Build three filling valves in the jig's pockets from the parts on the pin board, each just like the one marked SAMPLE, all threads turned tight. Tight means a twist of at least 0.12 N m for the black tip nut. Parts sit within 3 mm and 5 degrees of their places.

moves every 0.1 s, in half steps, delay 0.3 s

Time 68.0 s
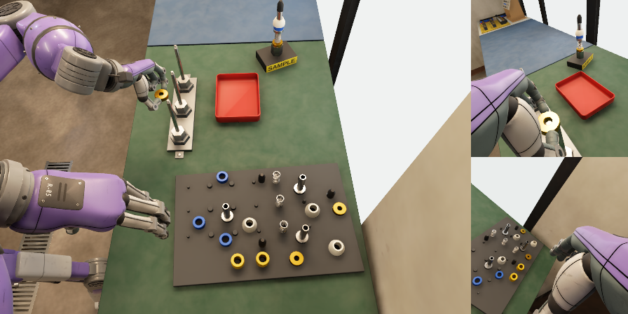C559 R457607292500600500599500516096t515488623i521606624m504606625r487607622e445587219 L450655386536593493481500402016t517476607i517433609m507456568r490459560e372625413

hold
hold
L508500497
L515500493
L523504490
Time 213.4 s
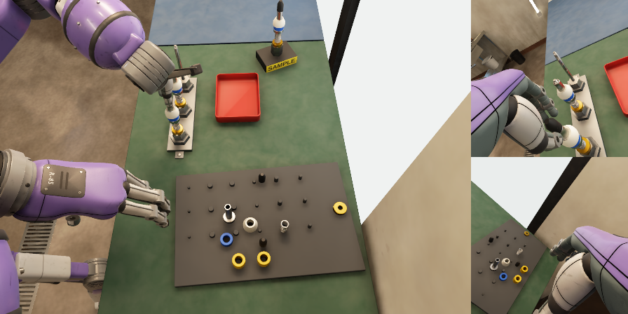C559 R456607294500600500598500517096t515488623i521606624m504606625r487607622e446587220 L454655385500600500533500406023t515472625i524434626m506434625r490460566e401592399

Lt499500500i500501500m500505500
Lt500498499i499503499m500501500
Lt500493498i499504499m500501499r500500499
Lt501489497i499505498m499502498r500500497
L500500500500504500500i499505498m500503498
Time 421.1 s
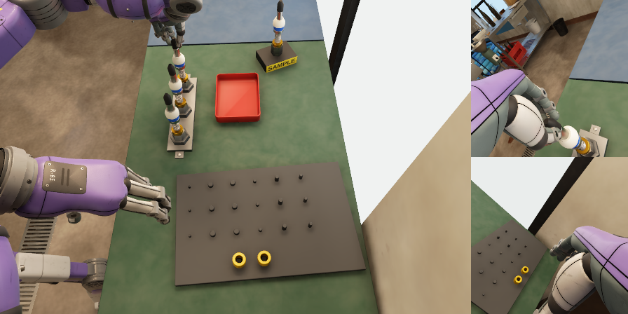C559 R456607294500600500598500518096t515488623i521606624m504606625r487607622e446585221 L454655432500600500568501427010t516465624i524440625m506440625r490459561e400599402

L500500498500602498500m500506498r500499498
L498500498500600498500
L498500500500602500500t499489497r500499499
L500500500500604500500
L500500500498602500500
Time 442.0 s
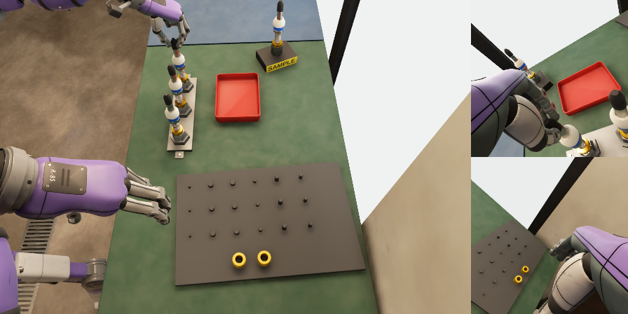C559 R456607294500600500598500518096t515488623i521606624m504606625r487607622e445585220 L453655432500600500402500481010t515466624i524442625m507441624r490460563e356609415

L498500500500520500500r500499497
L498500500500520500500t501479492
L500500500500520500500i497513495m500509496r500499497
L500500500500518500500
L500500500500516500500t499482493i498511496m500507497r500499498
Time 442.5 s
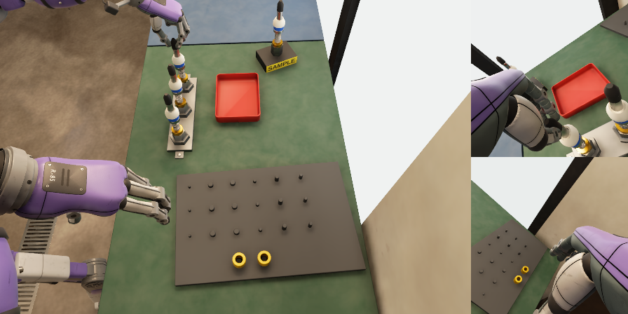C559 R456607294500600500598500518096t515488623i521606624m504606625r487607622e445585220 L453655432500600500400500495009t516466624i524442626m506442624r490459559e357609415

L500500500500516500500t499479492i497513495m500508496
L500500500500516500500t499476490i497514494m499509496r500499499
L500500500500514500500t500474489i497516494m499511495r500499499
L498500500500514502500
L500500498500514502500t499474488i497516493m500510495e510492500
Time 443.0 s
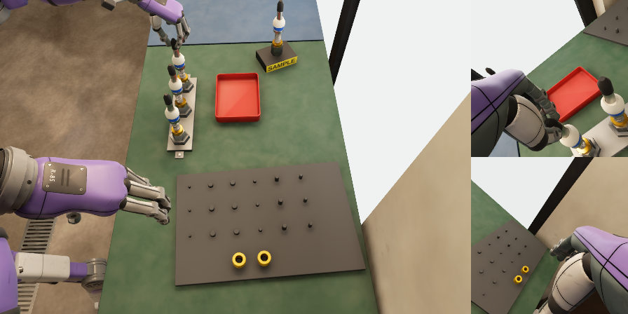C559 R456607294500600500598500518096t515488623i521606624m504606625r487607622e445585220 L453655432501600500401501510009t517466624i524442626m506442624r490458556e359609415

L500500500500514500500t498475489
L500500500500512500500
L498498500500512500500
L500498498500512500500
L500498500500510500500
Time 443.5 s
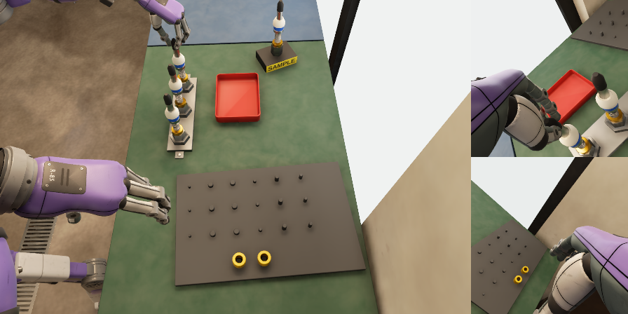C559 R456607295500600500598500518096t515488623i521606624m504606625r487607622e445584220 L453655433500600500403500523007t518464623i525443625m505443624r490457555e361608415

L500498500500510500500
L500498500500510502500
L500498500498508502500t496476489
L500500500498508500500
L500500498500508500500
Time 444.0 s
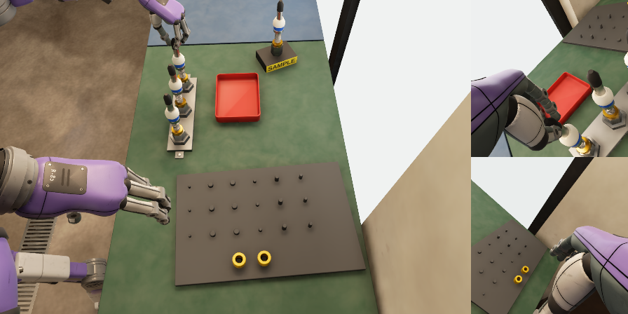C559 R456607295500600500598500518096t515488623i521606624m504606625r487607622e445584220 L453655433500600500405500532006t518464623i525443625m505443624r490457555e363608415

hold
L500498500500504500500
L500498500500502500500
Lt495476489
hold
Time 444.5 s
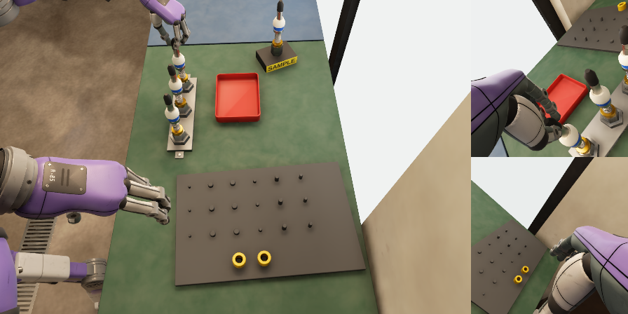C559 R456607295500600500598500518096t515488623i521606624m504606625r487607622e445584220 L453655433500600500407500537006t518464623i525443625m505443624r490457555e364607415

hold
hold
Lt494476489
L498498498
hold
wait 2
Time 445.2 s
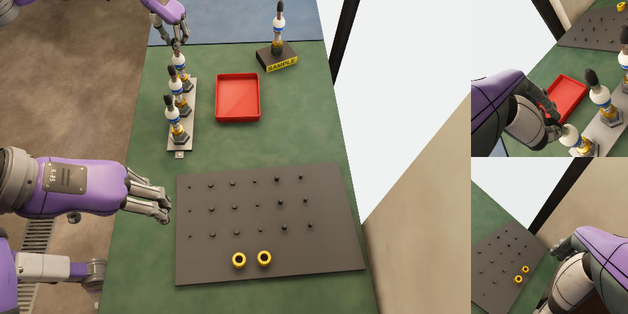C559 R456607295500600500598500518096t515488623i521606624m504606625r487607622e445584220 L453655433500600500407500537006t518464623i525443625m505443624r490457555e365607415

L500496500500496500500t496488495i497508497m501506497
L500496498500486500500t501500500i500500501m500501500
L500498498500464500500t500501500i500499500m500499500
L500498498500446500500t500501500i500499500m500498500
L500500498500438500500t500501499i500498499m500498499
L500500500498442500500t500502499i500498499m500498499
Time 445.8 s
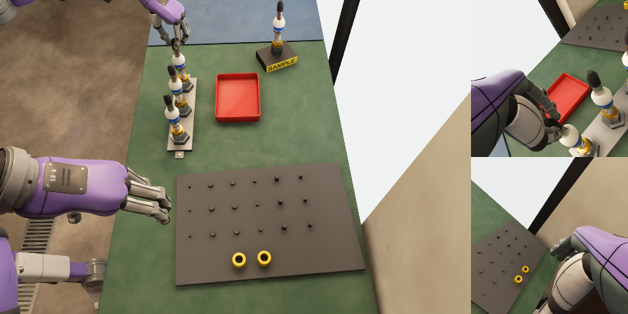C559 R456607295500600500598500518096t515488623i521606624m504606625r487607622e445584220 L453655432500600500404500530009t518466624i526441626m505442625r490457555e363608415

L500498500498464500500t499505500i500493499m500494500r500502504
L500498500500484500500i499494500m501494501r500501505
L500500500t498503501m501496501r500501506
Li499499501r500501506
Lt499499501i499502500m501502500r500501506
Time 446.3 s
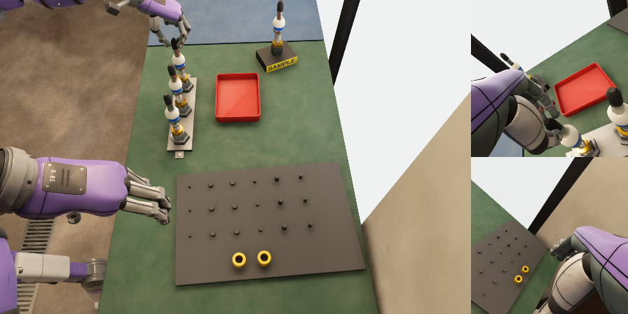C559 R456607294500600500598500518096t515488623i521606624m504606625r487607622e445584220 L453655432500600500401500487019t517470623i526436625m505436625r490458557e356608415

Lt500496500i499505500m501505500r500501504
Li499506500
Lt500496500i500505500m500505500
Lt500497500i500505500m500505500
Lt500497500i500506500m500505500
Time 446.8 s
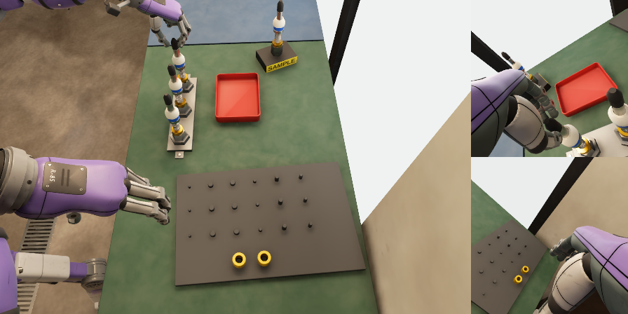C559 R456607294500600500598500518096t515488623i521606624m504606625r487607622e445584220 L453655432500600500401500486018t515470624i524437625m506437625r490460566e356608415

Lt500496499i499503499m500502499
Lt501484494i498507497m499506496r500500497
Lt503474489i498511495m499511494
Lr500500497
L500500500500502500500t502483494i498509497m500509496r500500497
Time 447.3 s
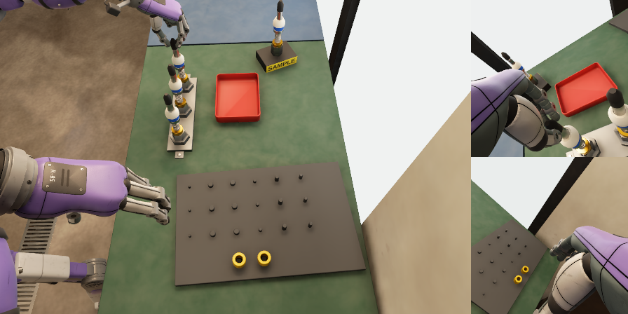C559 R456607294500600500598500518096t515488623i521606624m504606625r487607622e445584220 L453655432500600500401500486012t515468624i524442626m506441626r490460566e356608415

L500500500500508500500
L500498502500514500500r500500497
L500500502500516500500r500499497
L500500500500516500500
L500500500500518500500t500483494i498509496r500499497
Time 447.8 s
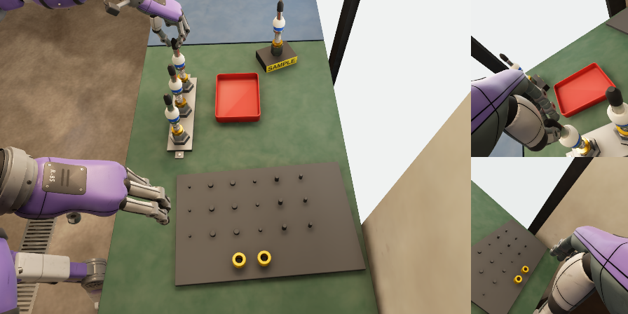C559 R456607294500600500598500518096t515488623i521606624m504606625r487607622e445584220 L453655432500600500401500490009t516465623i524442625m506441625r490460561e356608415

L500500500500518500500
L500500500500516500500
L500500500500514500500r500499499
L500500500500514500500t499481493i498511496m500509496
L500500500500514500500t498478491i498513495m500510495r500499499
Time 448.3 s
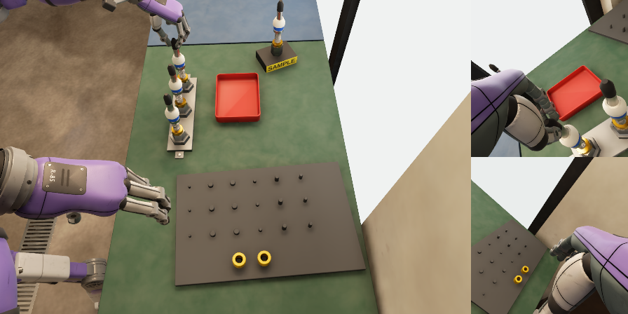C559 R456607294500600500598500518096t515488623i521606624m504606625r487607622e445584220 L453655432500600500400500505009t517465624i523441625m506441625r490458557e358608415

L500500500500514500500t498475489i498514494m499512494
L500500500500514500500
L500498500500512500500
L500498500500512500500i497513495
L500498500500512500500
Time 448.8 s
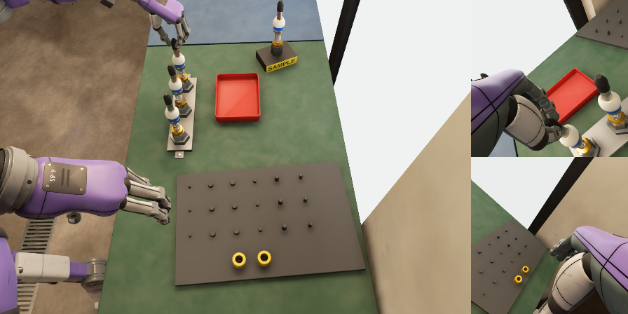C559 R456607294500600500598500518096t515488623i521606624m504606625r487607622e445584220 L453655432500600500402500517008t518464623i524442625m505442625r490457556e360608415

L500498500500512500500t496476490
L500500500500510500500
L500500500500510500500
L500500500500510500500
L500500500500510502500t495477489i498515494
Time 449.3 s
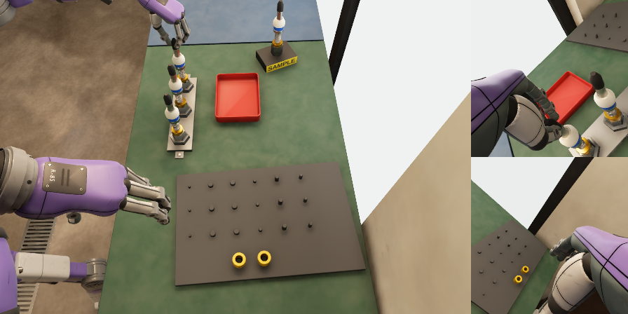C559 R456607294500600500598500518096t515488623i521606624m504606625r487607622e445584220 L453655432500600500404500527007t518464623i523441625m504442624r490457556e362608415

L500500500500508502500
L500500500500506500500
L500500500500506500500t494477489i497514494
L500498500500506500500
hold
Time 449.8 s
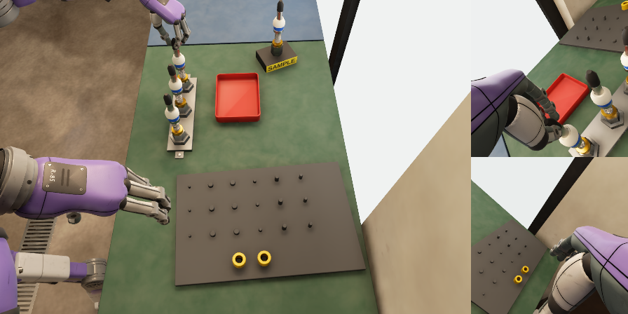C559 R456607294500600500598500518096t515488623i521606624m504606625r487607622e445584220 L453655432500600500406500534007t518464623i524442625m504442624r490457556e364608415

Lt493477490
hold
hold
L500500500500496500500t496488496i499507498m501506498
L500498500500486500500t501500500i500499500m500501500
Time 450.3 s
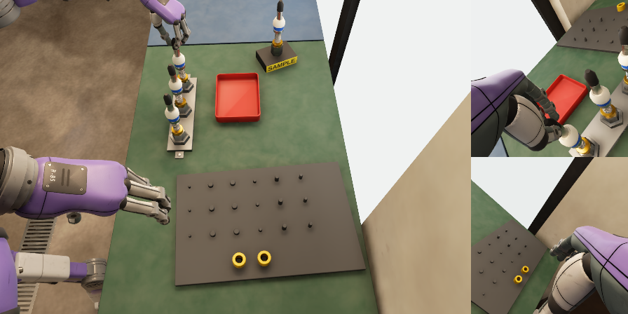C559 R456607294500600500598500518096t515488623i521606624m504606625r487607622e445584220 L453655433500600500407500537007t518464623i524442625m504442624r490457556e365608415

L500500500500464500500t500501500m500499500
L500500500500446500500t500501500i500498500m500498500
L500500498500438500500t499501500i500498500m500498500
L500500498500440500500t500502500i500497500m500497500
L500500500500462498500t500504499i500496499m499496499
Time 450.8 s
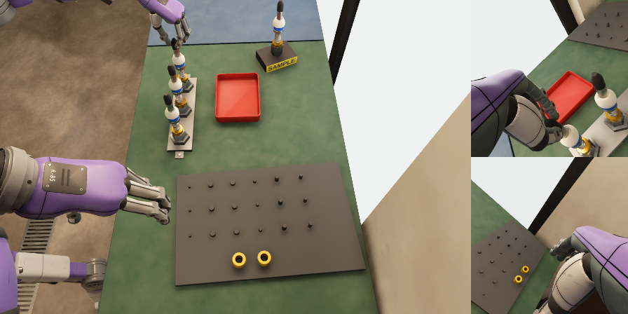C559 R456607294500600500598500518096t515488623i521606624m504606625r487607622e445584220 L453655432500600500402500520011t518466624i524440625m504441625r490457556e362608415

Lt500503500i500497500
Lt499503500m501497500r500502504
L500500500t498502501i500499501m502498501r500503506
Lr500502508
Lt498501501i500499500
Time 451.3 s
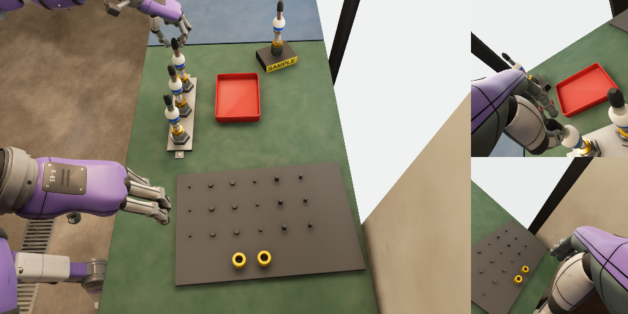C559 R456607294500600500598500518096t515488623i521606624m504606625r487607622e445584220 L453655432501600500401501486020t518470623i524435625m504436624r490457556e356609415

Lr500500504
L500502500m501500500
hold
Lr500500501
hold
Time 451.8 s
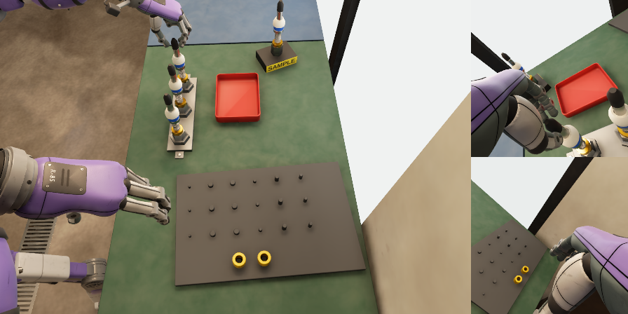C559 R456607294500600500598500518096t515488623i521606624m504606625r487607622e445584220 L453655432501600500401501486023t515472625i524434625m506434625r490460565e356609415

hold
Lt500494500i500505500m500505500
hold
Lt500494500i500505500m500505500
Lt500495500i500505500m500505500
Lt500499500i500505500m500501500
Lt500498499i500501500m500501500
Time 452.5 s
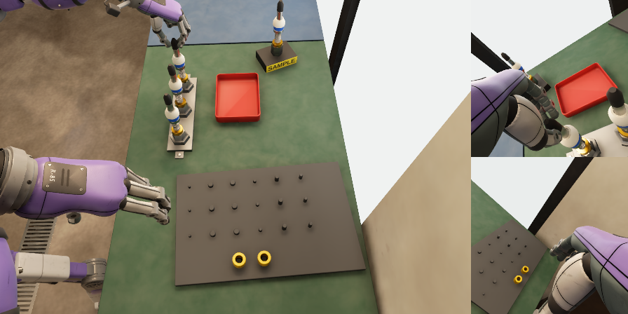C559 R456607294500600500598500518096t515488623i521606624m504606625r487607622e445584220 L453655432501600500401501486014t515467625i524439625m507439625r490460566e356609415

Lt501486495i499505498m499506497r500500499
Lt502476491i498509496m499511495r500500497
Li498510496
Lt502479492r500500497
L500500500500502502500r500500497
L500500500500510500500
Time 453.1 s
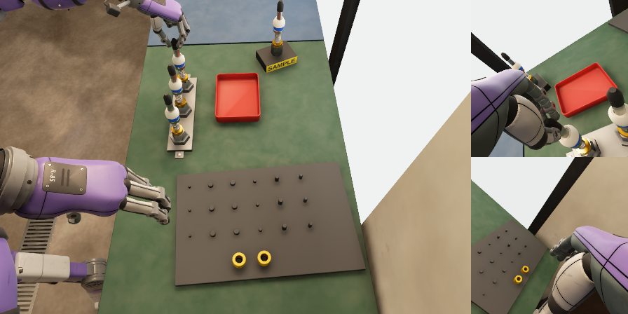C559 R456607294500600500598500518096t515488623i521606624m504606625r487607622e445584220 L453655432501600500401501486009t515465624i524441625m506440625r490460565e356609415

L500500500500516500500r500500497
L498500500500516500500
L500500500500516500500r500499497
L500500500500518500500
L500500500498518500500
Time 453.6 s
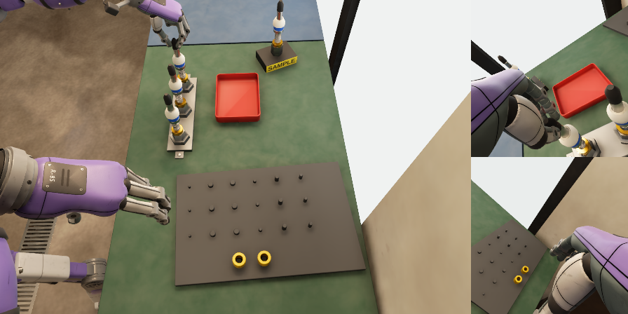C559 R456607294500600500598500518096t515488623i521606624m504606625r487607622e445584220 L453655432500600500400501493008t516464624i524441625m506440625r490460560e357609415

L500500500498516500500t500480492r500499498
L500500500500516502500
L500500500500514502500
L500500500500514500500t498477491i497511496m500511495r500498499
L500500500500514500500t498475489i497513495m500512494
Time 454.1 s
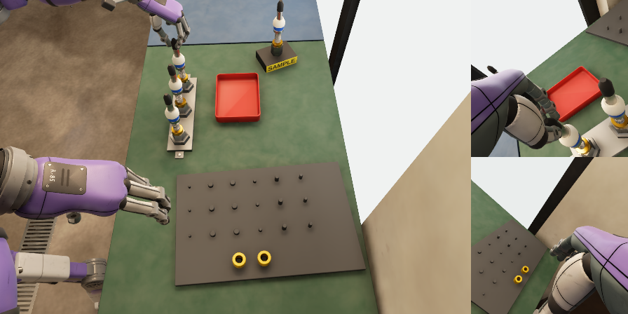C559 R456607294500600500598500518096t515488623i521606624m504606625r487607622e445584220 L453655432501600500400501508008t517464624i524441625m506441625r490459557e358609415

L500500500500512500500t498472487i497514494m500513493r500499500
L500500498500512500500
L500500498500512500500
L500500500500512502500t497473488
L500500500500510502500
